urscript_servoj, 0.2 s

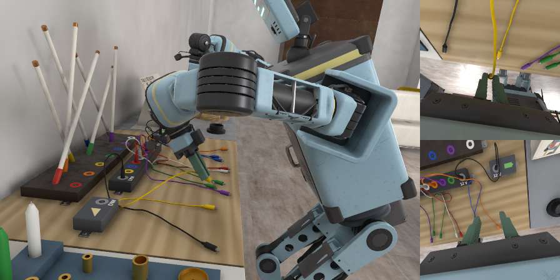R joints 145 64 -97 108 -78 98 -136, 478 -348 250, 10 1 -100, 1 -100 -1, 42. L joints 134 42 -114 111 124 -93 55, 363 215 112, -56 7 -83, -11 -99 0, 12. Torso joints 380. Base. Camera 325 975 421, 4 -96 -27, -99 -7 9
servoj([2.5331, 1.1194, -1.6935, 1.8809, -1.3563, 1.7092, -2.3818]) # right
rq_move(159) # right
servoj([2.3441, 0.7379, -1.9926, 1.9305, 2.1729, -1.6157, 0.9602]) # left
rq_move(228) # left
set_torso([0.380])
set_base([0.000, 0.000, 0.0000])

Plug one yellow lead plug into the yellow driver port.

servoj([2.3932, 0.7017, -1.9435, 1.9371, 2.1247, -1.5668, 1.0233]) # left
rq_move(255) # left
